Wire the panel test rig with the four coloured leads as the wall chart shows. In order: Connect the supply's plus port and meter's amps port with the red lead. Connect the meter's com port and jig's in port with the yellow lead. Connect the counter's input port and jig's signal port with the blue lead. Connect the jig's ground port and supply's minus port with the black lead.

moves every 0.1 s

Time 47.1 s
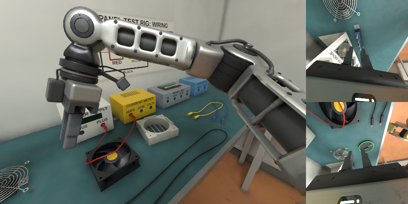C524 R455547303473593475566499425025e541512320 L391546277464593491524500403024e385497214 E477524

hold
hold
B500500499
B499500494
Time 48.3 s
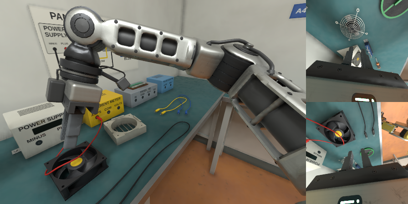C524 R456547303472593475566500425025e538512322 L390547277464593491524500403024e385497212 E477524

L501499500 B489500434
B489500429
L500500501 B488501426
B487501423
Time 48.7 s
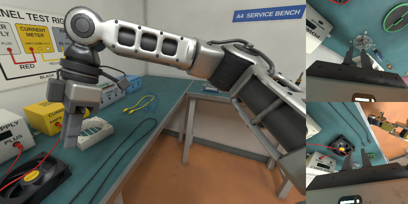C524 R456547303472593475566500425025e538512322 L391546278464593491524500403024e386497212 E477524

R500500500 L500500500 B486501421
B486501420
B487501419
B487501419
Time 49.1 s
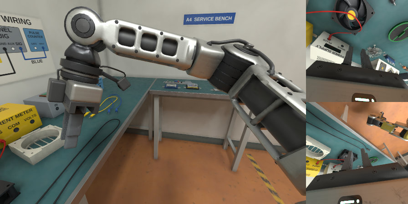C524 R456547303472593475566500425025e538512322 L391546278464593491524500403024e386497212 E477524

B487501420
B487501422
B487501424
B488501427
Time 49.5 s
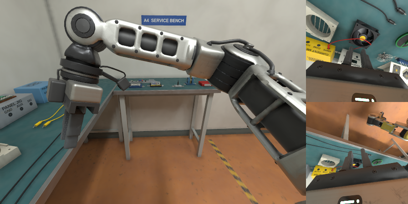C524 R456547303472593475566500425025e538512322 L391546278464593491524500403024e386497212 E477524

B488501431
B489501436
L500500499 B490500442
B492500447
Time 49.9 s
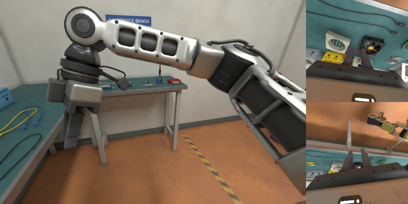C524 R456547303472593475566500425025e539512321 L391546277464593491524500403024e385497213 E477524

B492500453
R499500500 B493501460
B494500467
B496500474
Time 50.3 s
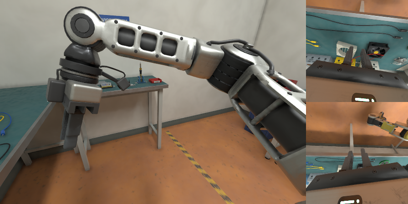C524 R456547303472593475566500425025e540512321 L391546277464593491524500403024e386497214 E477524

R500500500 L500500500 B497500482
R499500499 L499500499 B499500490
hold
hold
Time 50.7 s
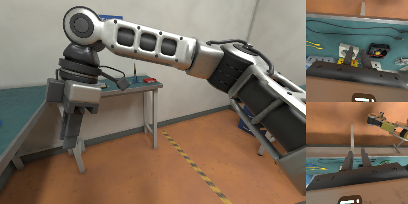C524 R455547303472593475566500425025e541512320 L390546277464593491524500403024e385497214 E477524

hold
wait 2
B501500500
B505500499
B511500499
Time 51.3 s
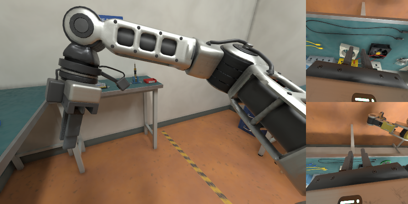C524 R455546303472593476566500425025e541512320 L390546277464593491524500403024e386497214 E477524

B518500498
B525500497
B531500496
B537500495
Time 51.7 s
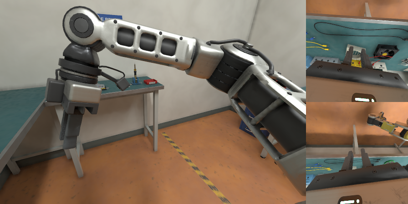C524 R455546303472593476566500425025e541512318 L390546277464593491524500403024e386497212 E477524

B542500495
B547500494
B552499494
B557499493
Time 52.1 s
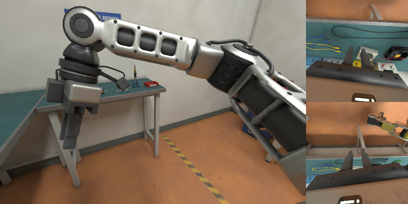C524 R455546303472593476566500425025e542512317 L390546277464593491524500403024e387497211 E477524

B561500493
B563500492
B566499492
B568499491
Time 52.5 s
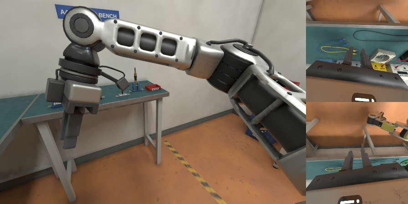C524 R455546303472593475566500425025e542512317 L390546277464593491524500403024e387497210 E477524

B570500491
B570500491
B571499492
B571499492
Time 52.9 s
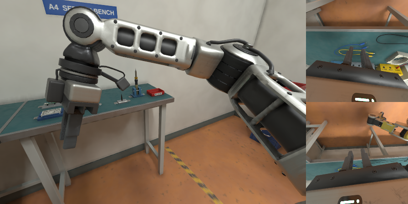C524 R455546303472593475566500425025e542512317 L390546277464593491524500403024e387497210 E477524

B570499491
B567500491
B565500492
B563500493
